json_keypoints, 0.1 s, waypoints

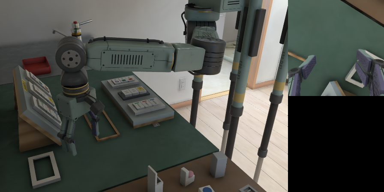R 781 252 83, -1 -1 -100, 89 46 -1, 82. Base. Camera 898 876 540, -39 -80 -47, -90 44 0
{"arm": {"points": [782.5, 253.4, 203.0, 735.8, 228.8, 83.7, 826.5, 276.0, 82.3]}, "base": [0.0, 0.0, 0.000]}

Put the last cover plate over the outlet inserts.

{"arm": {"points": [854.8, 236.9, 190.7, 804.5, 229.8, 70.6, 905.7, 244.4, 70.9]}, "base": [0.0, 0.6, 0.000]}
